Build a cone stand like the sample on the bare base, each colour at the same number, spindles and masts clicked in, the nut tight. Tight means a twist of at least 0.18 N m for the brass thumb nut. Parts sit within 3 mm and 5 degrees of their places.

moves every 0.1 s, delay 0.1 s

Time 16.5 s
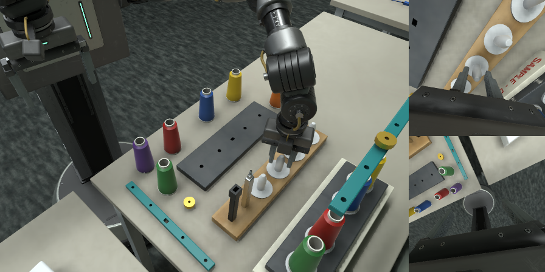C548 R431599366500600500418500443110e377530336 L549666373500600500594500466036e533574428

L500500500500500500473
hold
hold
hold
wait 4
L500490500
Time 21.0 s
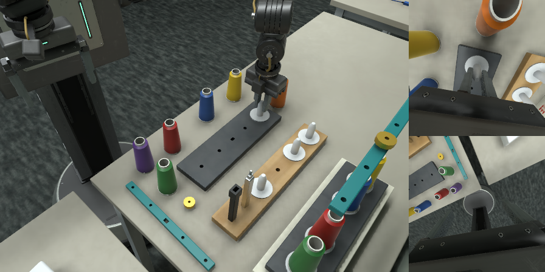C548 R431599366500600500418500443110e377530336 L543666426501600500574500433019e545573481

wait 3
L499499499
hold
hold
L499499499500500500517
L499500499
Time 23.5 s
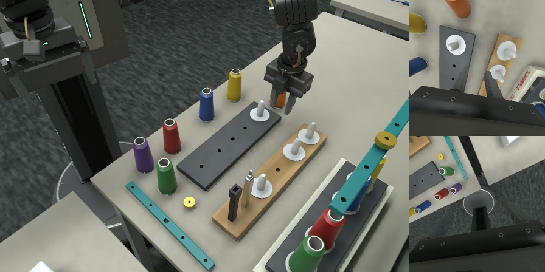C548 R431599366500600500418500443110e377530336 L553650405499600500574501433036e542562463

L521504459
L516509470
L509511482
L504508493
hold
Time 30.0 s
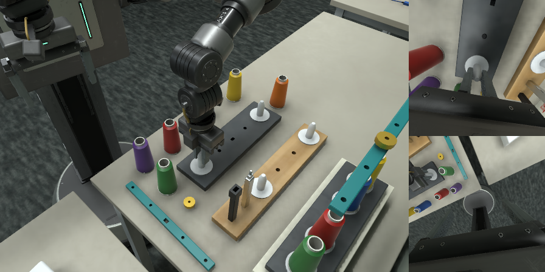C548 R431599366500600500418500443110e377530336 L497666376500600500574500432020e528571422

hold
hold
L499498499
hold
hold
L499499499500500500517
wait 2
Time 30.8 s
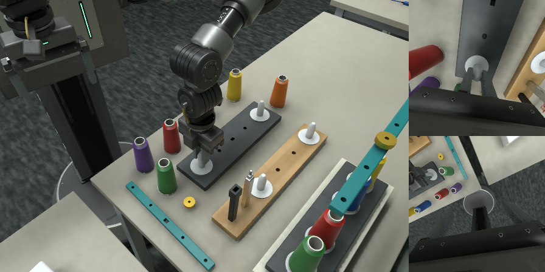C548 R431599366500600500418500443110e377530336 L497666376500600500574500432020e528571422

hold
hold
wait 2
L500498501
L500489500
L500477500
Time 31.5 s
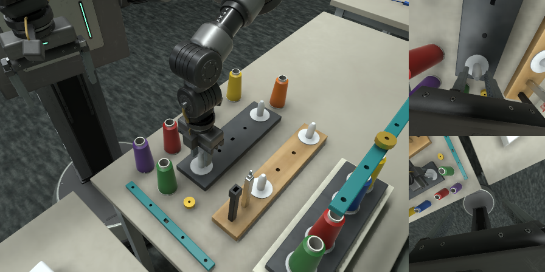C548 R431599366500600500418500443110e377530336 L497666376500600500574500432037e528571422

L500468500
L502467500
L513476494
L525487488
L533493485
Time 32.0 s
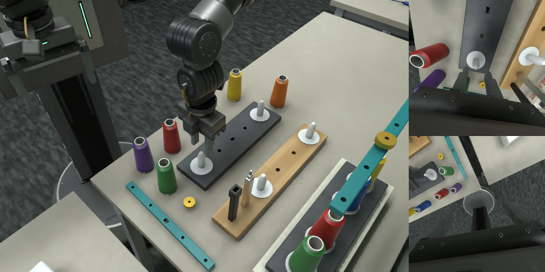C548 R430599366500600500418500443110e377530336 L499652375500600500573499432037e528563425

L535494484e498495500
L542494481
L548494477
L551498476
L550503476
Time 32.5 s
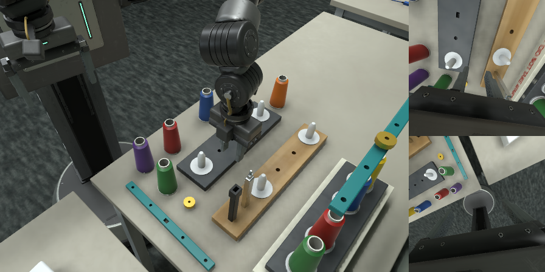C548 R431599366500600500418500443110e377530336 L518649366500600500574500432037e526562424

L538508482
L524511489
L511508495
hold
hold
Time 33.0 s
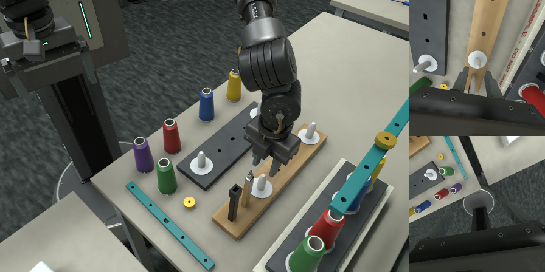C548 R431599366500600500418500443110e377530336 L535652358500600500573500432037e523567417

hold
L500509500500499500500
L500519500
L500527500
L500528500
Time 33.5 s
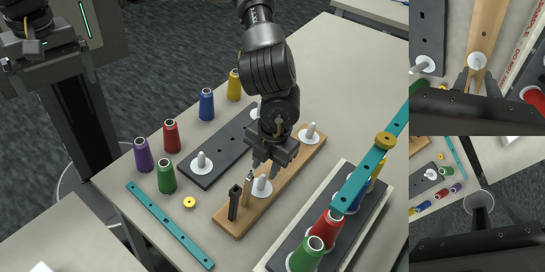C548 R431599366500600500418500443110e377530336 L535656358500600500574500433037e523569416

L500523501
L500516501e501507499
L499507500
L499503500
hold
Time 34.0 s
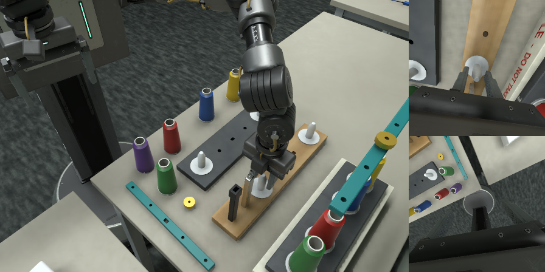C548 R431599366500600500418500443110e377530336 L535666358500600500574500433037e524574415

L500500500500500500472
hold
hold
hold
hold
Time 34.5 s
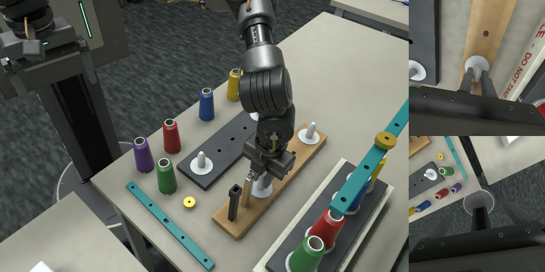C548 R431599366500600500418500443110e377530336 L535666358500600500574500433020e524575415

hold
L500490500
L500481500
L500476500
L499478503
L498485515
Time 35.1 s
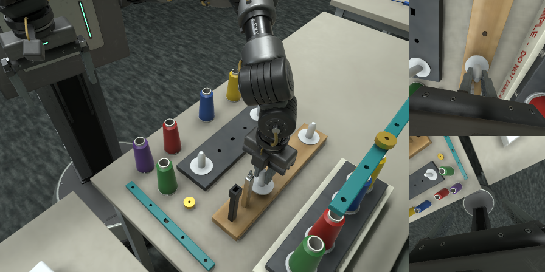C548 R431599366500600500418500443110e377530336 L535660358500600500574500433020e524571416

L498493528
L497497536
L497497539
L496498544e520492541
L494500549e519493544
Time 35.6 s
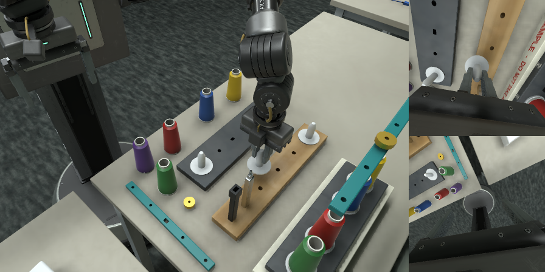C548 R431599366500600500418500443110e377530336 L534656372500600500574499433020e532566430

L494501552
L495502554
L495504554
L495506552
L496509543
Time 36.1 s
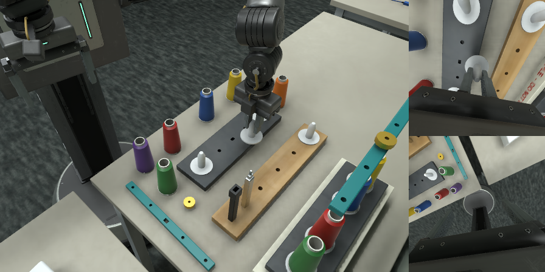C548 R431599366500600500418500443110e377530336 L532657398500600499574499433020e541566454

L497511533
L497511519
L499508509
hold
hold
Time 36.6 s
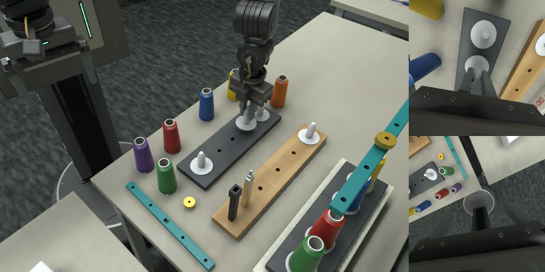C548 R431599366500600500418500443110e377530336 L530662412500600500574500433020e544570466

hold
L499500500
L499501500e499497498
L499503499
L499504499
L499506500
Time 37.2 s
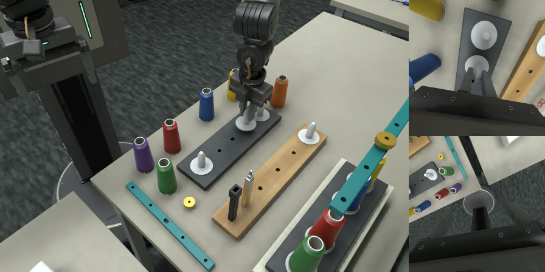C548 R431599366500600500418500443110e377530336 L530662412500600500574500433020e544569466

L500506501
L500506501
L500506500
L500506500
L500506500
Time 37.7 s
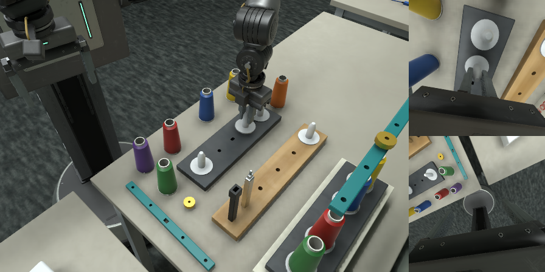C548 R431599366500600500418500443110e377530336 L530665412500600500574500433020e545571465

L499506500
L499506500
L500508500
L500500500
hold
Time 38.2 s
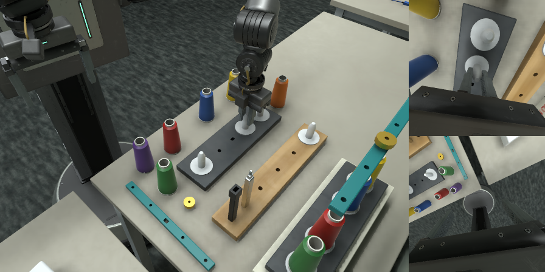C548 R430599366500600500418500443110e377530336 L530667412500600500574500433020e545572465

hold
hold
hold
hold
L499499500
hold
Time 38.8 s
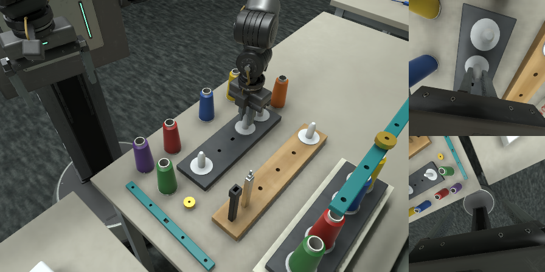C548 R431599366500600500418500443110e377530336 L530667412500600500574500433020e545572465

hold
L499499500500500500517
L500500500
hold
hold
hold
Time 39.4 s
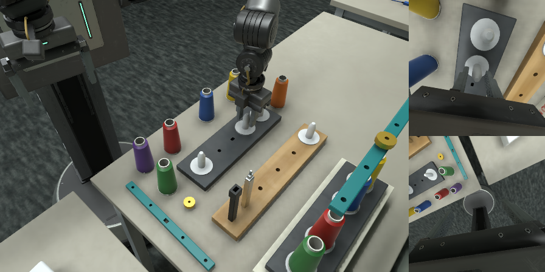C548 R431599366500600500418500443110e377530336 L530667412500600500574500433037e545572465

hold
L499500500
L499498500
L500490500
L500479500
L500470500
L503466499
L521472495
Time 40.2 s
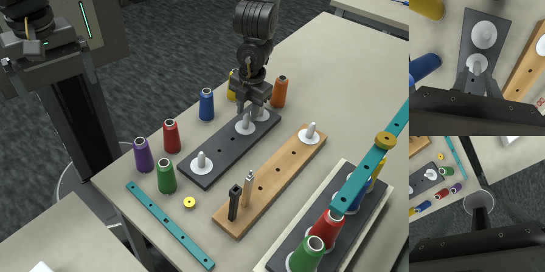C548 R431599366500600500418500443110e377530336 L530660412500600500574500433037e544568467

L540481491e497489500
L552489489
L555493489
L555495489
L554497489
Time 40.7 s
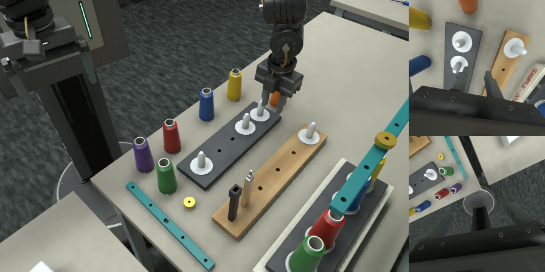C548 R431599366500600500418500443110e377530336 L549650408499600500574501433037e543564466

L552501489
L549505490
L537509492
L524511495
L511508498
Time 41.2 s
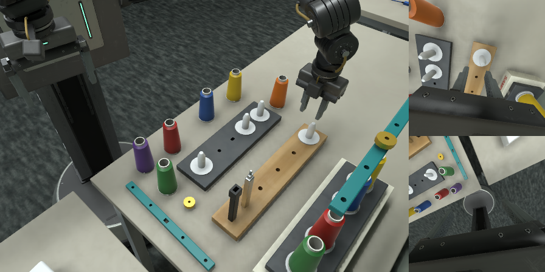C548 R431599366500600500418500443110e377530336 L573651403499600500574501433037e541567453

hold
hold
hold
hold
L500509500
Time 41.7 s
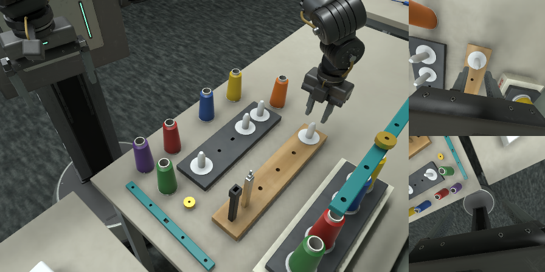C548 R431599366500600500418500443110e377530336 L576653402500600500574500433037e541568451

L500518499
L500526500
L500528500
L500523500
L500515500
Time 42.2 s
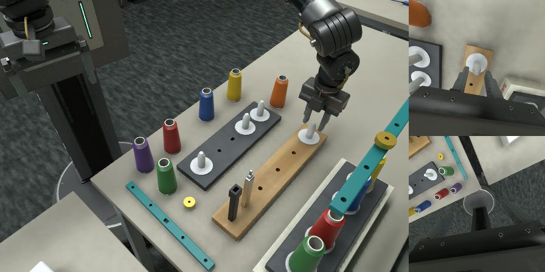C548 R431599366500600500418500443110e377530336 L576662402500600500574500433037e542574450

hold
L500502500
hold
L499500500500500500472
hold
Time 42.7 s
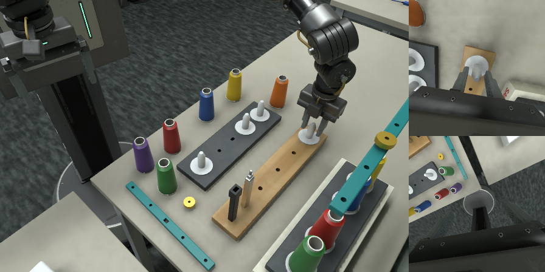C548 R431599366500600500418500443110e377530336 L576666402500600500574500433037e542576450

L500500500
hold
hold
hold
L500490500
L500481500
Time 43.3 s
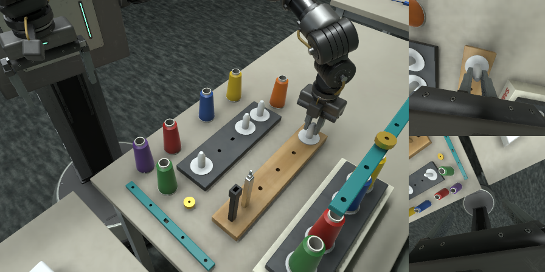C548 R431599366500600500418500443110e377530336 L576666402500600500574500433020e542576450

L499476500
L497478500
L485485497
L471493494
L462497493
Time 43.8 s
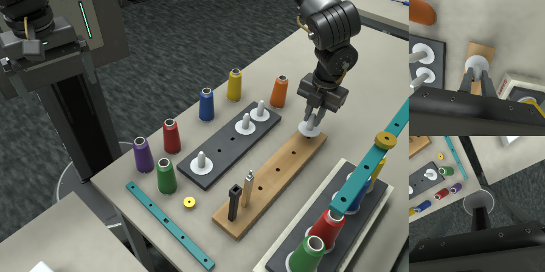C548 R431599366500600500418500443110e377530336 L572657401500600500574500433020e542571452

L460497493e500493507
L455498491
L450499490
L447500490
L446501490
